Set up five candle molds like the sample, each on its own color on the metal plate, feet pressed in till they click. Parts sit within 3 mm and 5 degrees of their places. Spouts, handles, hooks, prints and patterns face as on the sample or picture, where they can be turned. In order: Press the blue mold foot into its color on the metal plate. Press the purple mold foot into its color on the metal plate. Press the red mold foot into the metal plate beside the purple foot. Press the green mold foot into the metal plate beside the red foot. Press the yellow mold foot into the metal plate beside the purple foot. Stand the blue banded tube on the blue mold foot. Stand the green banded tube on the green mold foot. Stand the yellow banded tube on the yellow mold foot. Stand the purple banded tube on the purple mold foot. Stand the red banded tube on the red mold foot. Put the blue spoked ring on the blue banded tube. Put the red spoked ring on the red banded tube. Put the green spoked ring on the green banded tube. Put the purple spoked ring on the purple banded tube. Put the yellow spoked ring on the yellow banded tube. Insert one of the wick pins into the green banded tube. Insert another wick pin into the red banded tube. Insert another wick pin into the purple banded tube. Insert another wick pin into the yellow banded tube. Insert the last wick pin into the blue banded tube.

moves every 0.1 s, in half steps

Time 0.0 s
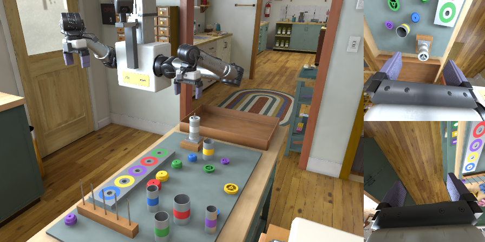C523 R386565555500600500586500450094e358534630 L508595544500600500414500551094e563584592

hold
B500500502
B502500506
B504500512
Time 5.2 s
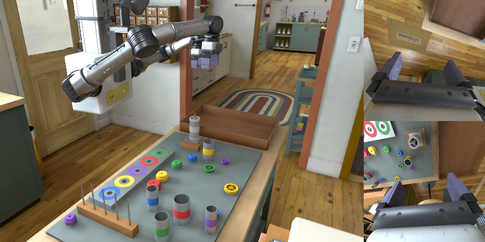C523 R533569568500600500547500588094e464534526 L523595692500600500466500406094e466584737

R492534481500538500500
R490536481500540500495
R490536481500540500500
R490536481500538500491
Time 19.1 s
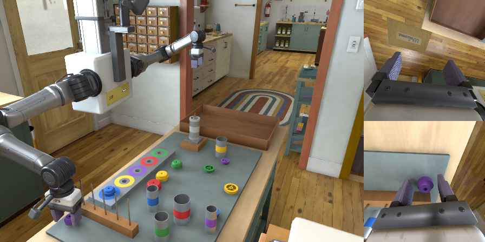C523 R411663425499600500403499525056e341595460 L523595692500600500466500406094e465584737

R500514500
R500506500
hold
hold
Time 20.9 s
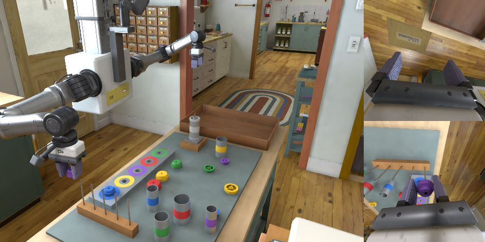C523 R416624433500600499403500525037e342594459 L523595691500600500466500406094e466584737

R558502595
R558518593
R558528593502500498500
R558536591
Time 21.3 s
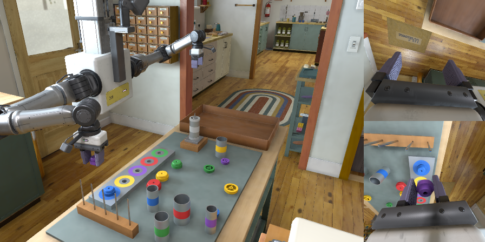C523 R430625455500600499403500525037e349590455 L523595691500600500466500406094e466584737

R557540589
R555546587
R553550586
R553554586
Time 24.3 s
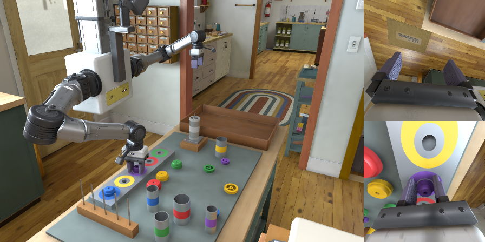C523 R455662495499600500403499525037e395587447 L523595692500600500466500406094e466585737

R500498500
hold
hold
R500500500500500500500
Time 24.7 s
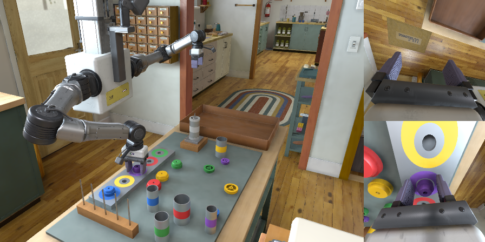C523 R455661495500600500403500525051e395587447 L523595692500600500466500406094e466584737

R500498500
R500484500
R502466498e494482499 Le502500500
R514446485500504500500
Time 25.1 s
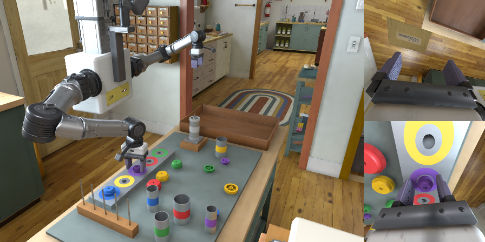C523 R455658495500600500403500525051e394586447 L523595692500600500466500406094e466584737

R530434469500510500523
R548446449500518500500
R564470433500524500524
R571498425500524500500
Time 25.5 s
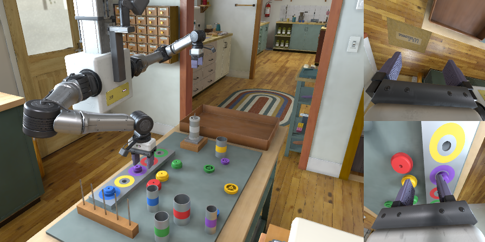C523 R464647486500600500407500536051e395582447 L523595691500600500466500406094e466585737

R566518431500522500500e540496504
R548534449498516500500
R530540469498510500500
R511536487500506500500
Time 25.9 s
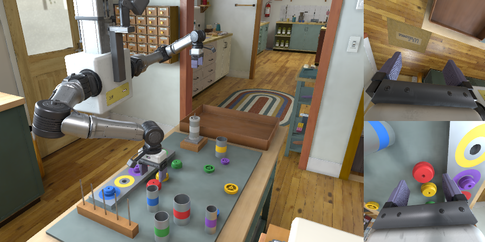C523 R475653475500600500412500547075e402583448 L523595691500600500466500406094e466585737

R502524496
R500512498
R500506500
hold
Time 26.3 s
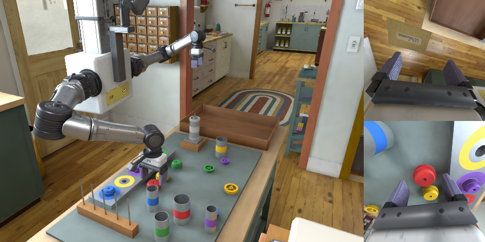C523 R475657474500600500412500548075e403584448 L523595691500600500466500406094e466585737

hold
hold
R500512500
R500524500
R500532500
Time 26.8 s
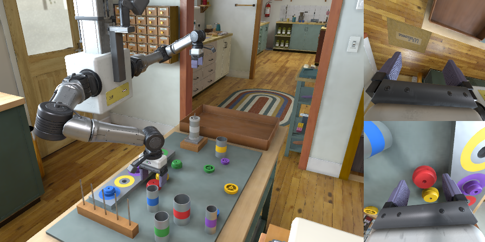C523 R475659474500600500412499548075e403585448 L523595691500600500466500406094e466585737

R500534500498500498470
R500526500
R500516500500500500500
hold
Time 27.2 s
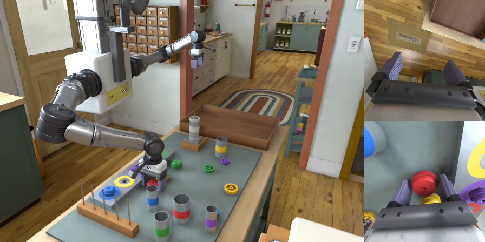C523 R475664474500600500412501548064e404587449 L523595692500600500466500406094e466585737

hold
hold
hold
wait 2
R500486500
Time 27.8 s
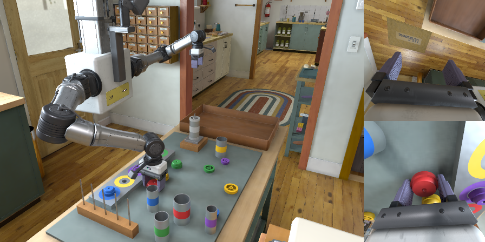C523 R475665474500600500412500548056e404587449 L523595692500600500466500406094e466585737

R500466502
R497442510500496500500
R493430525500490500500e486472498
R488442553500478500500e496474500
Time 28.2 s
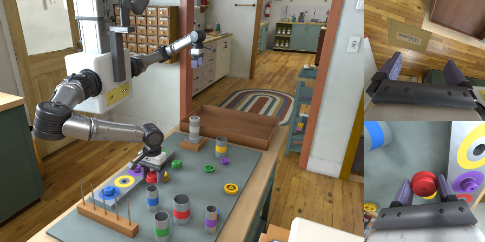C523 R475654476500600500411500545056e402583448 L523595691500600500466500406094e466585737

R484466575500470500500e512484503
R482484587500466500500
R480490588502464500500
R480494588502464502500
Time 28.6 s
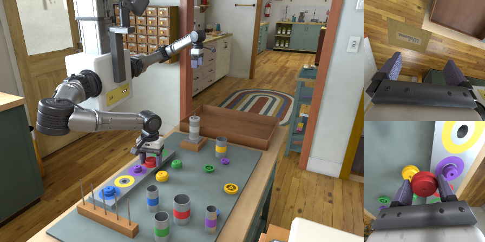C523 R471649491501600499403501526056e405581449 L523595692500600500466500406094e466585737

R480502588500464502500
R482510587500466500500
R483518581500468500500e555502514
R485528563502474500500e549508515
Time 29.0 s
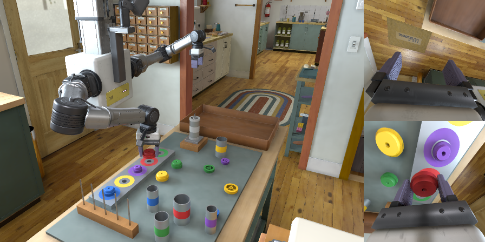C523 R467650509500600499400500500056e416581452 L523595692500600500466500406094e466585737

R491532541502482500500e537510512
R496528518
R498518504
R500510500
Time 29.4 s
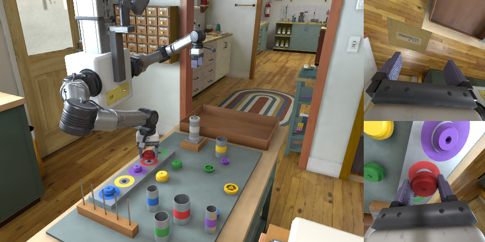C523 R465656517500600500401500490056e421583453 L523595692500600500466500406094e466585737

R500506500
hold
hold
hold
R500506498
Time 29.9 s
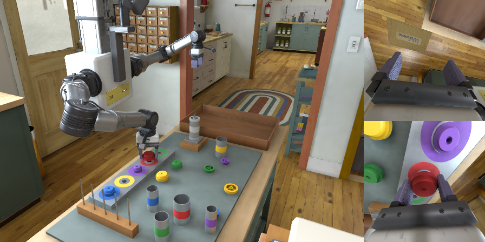C523 R465657517500600500401500490056e421584453 L523595692500600500466500406094e466585737

R500512500
R500516500
R502516500
R500516500
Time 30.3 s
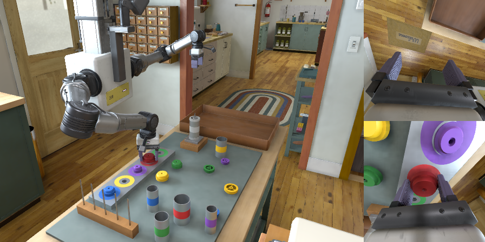C523 R466660517500600500401500490056e422586454 L523595692500600500466500406094e466585737

R500516500
R500518500
R500516500
R498516500
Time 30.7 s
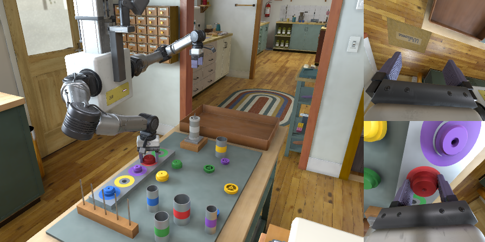C523 R466662517500600500401500490056e422587454 L523595691500600500466500406094e466584737

hold
hold
R500508500
R500500500500500498515
hold
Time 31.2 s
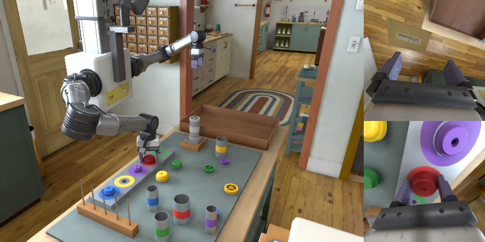C523 R466662517500600500401500490056e422587454 L523595691500600500466500406094e466585737

R500498500
hold
hold
R500500500500500500500
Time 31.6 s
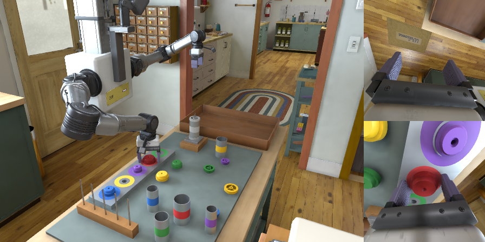C523 R466662517500600500401500490071e422587454 L523595691500600500466500406094e466585737

R500498500
R500484500
R502466498
R517444496500494500500e498464500
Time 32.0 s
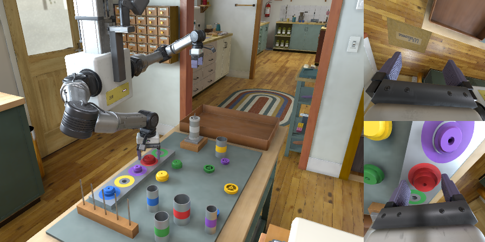C523 R466657517500600500401500490071e421585453 L523595692500600500466500406094e466585737

R535436494500488500495e508460505
R567454491500478500500e532468516
R590484488500470500494
R604506485500468500500
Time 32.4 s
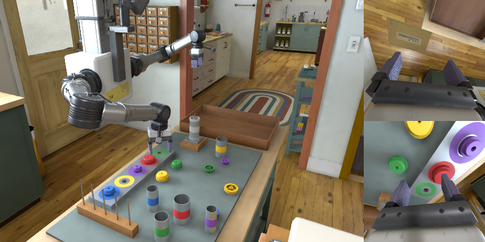C523 R481649514500600500404500472068e427579456 L523595692500600500466500406094e466584737

R600518485500468500500
R578524487500474500500
R553530490498482498500
R527526495
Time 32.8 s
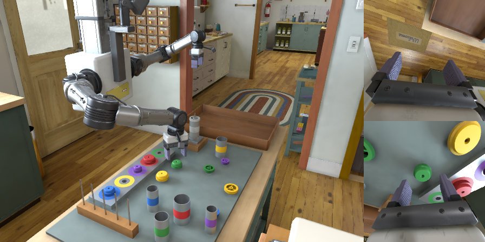C523 R496654512500600500410500457065e437582461 L523595691500600500466500406094e466584737

R508520499
R502512498500500500500
hold
R500502500
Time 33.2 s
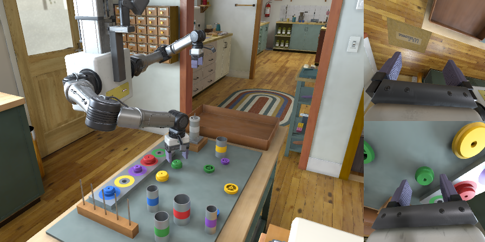C523 R497656512500600500410500457065e438583462 L523595692500600500466500406094e466585737

hold
hold
R500514500e504500502
R500526500
R500534502
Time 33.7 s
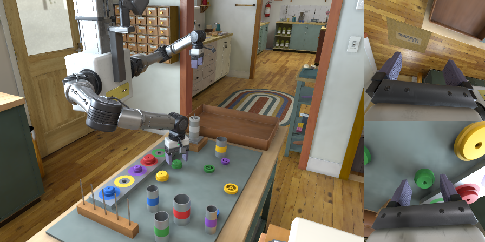C523 R497660512500600500410500457065e439584462 L523595691500600500466500406094e466585737

R500534502500500500470
R500526500
R500514498
hold
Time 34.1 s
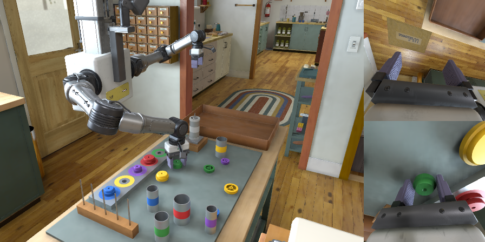C523 R496665512500600500410500457048e439587463 L523595691500600500466500406094e466585737

R500502500
hold
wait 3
R500486500
R496470504
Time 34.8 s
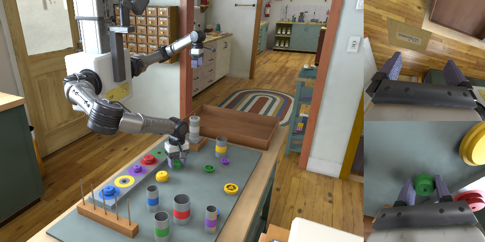C523 R496664512500600500410500457046e439587463 L523595692500600500466500406094e466585737

R482452518
R466444538
R451452557e498470500
R440472568e504480502
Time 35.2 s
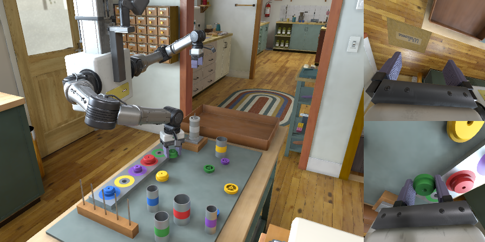C523 R491654518500600500410500457046e438581462 L523595691500600500466500406094e466585737

R436490573e515492510
R438502570e521500512
R452514555
R468522535502500500500
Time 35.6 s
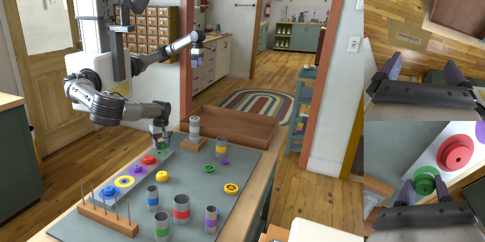C523 R477653533500600499410500457046e442581464 L523595692500600500466500406094e466584737

R484522516
R495516506
hold
R502504500
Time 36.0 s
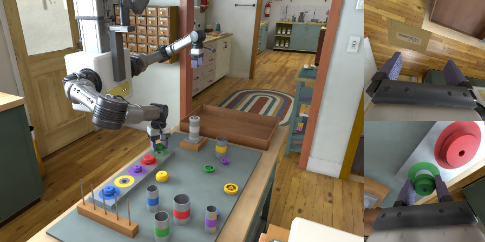C523 R475657535500600500410500457046e443584465 L523595691500600500466500406094e466584737

hold
hold
hold
R500506498
R500514498
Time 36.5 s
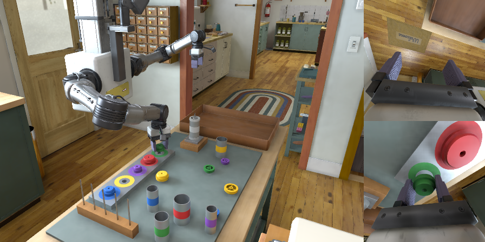C523 R476657535500600500410500457046e443584465 L523595692500600500466500406094e466584737

R500518500
R500516500
R500516500
R500518500
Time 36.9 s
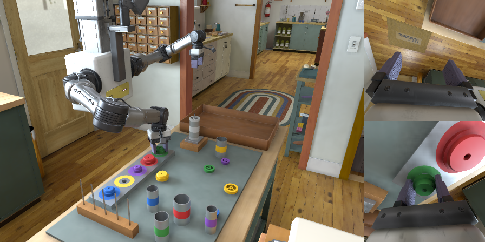C523 R476661535500600500410500457046e443586465 L523595692500600500466500406094e466584737

R500518500
R498518500
hold
hold
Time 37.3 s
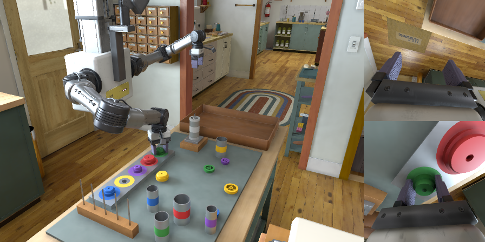C523 R476662535500600500410500457046e444587466 L523595691500600500466500406094e466584737

hold
R498510500
R500502500500500500515
R500500500
hold
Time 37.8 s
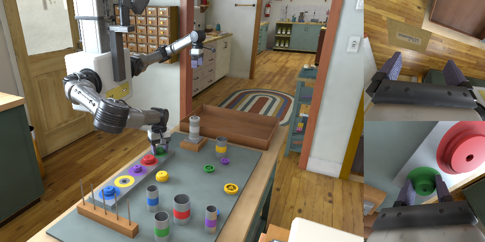C523 R476662535500600500410500457051e444587466 L523595691500600500466500406094e466585737

hold
hold
hold
R500496500
R500482500e498482498 Le500502500
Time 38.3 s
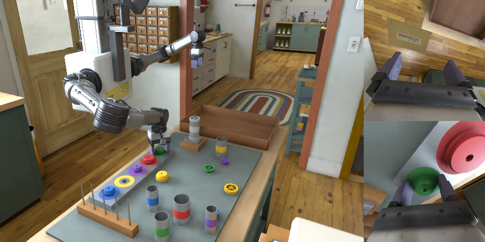C523 R476662535500600500410500457061e443587466 L523595692500600500466500406094e466584737

R501464494e494470497
R503446472
R508436447500500500507
R511450419
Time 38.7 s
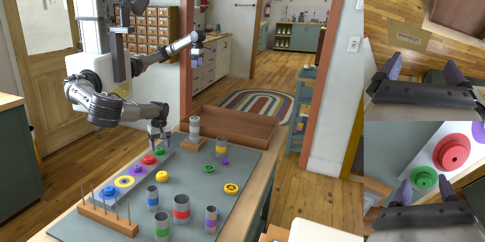C523 R476653532500600500410500456061e438580462 L523595692500600500466500406094e466585737

R513470401500500500510
R514488393e426490464
R516498391
R516510391
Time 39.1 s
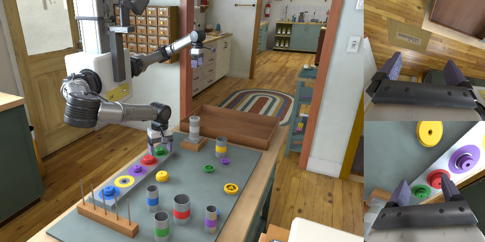C523 R479647511500600500410500456071e423578454 L523595691500600500466500406094e466585737

R513520397
R511530419
R508538445
R505534472
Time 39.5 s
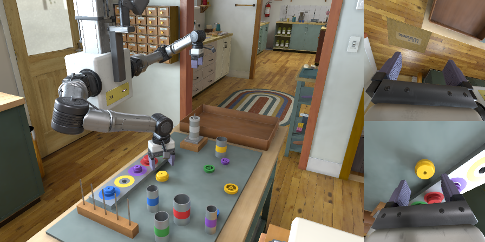C523 R482653490500600500410500456071e415581451 L523595691500600500466500406094e466585737

R501524492
R500514500
hold
hold
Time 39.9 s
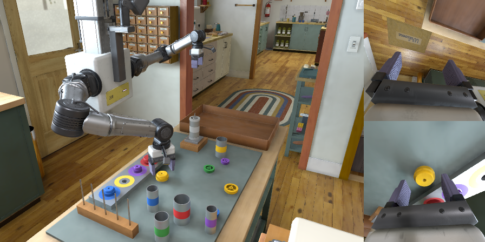C523 R482657489500600500410500456071e415583451 L523595691500600500466500406094e466585737

hold
R500512502
R500524502
R500534500
R500534500500500500470e508508503
